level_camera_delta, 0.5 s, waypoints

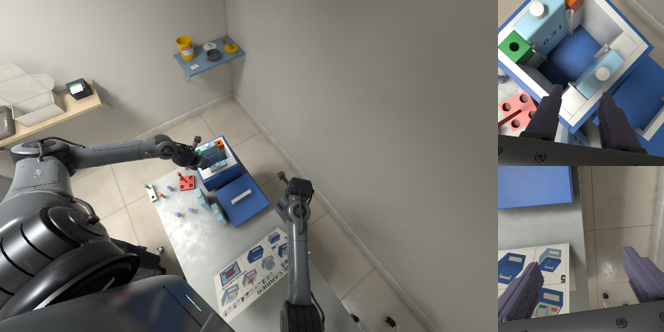R 166 781 191, -2 100 3, 78 -1 63, 94. L -221 802 397, 18 93 33, 89 -1 -45, 44. Base. Camera 1073, 0 91 42, 100 0 0

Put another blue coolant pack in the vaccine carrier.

R500500500 L536518369500433500500 B500500500
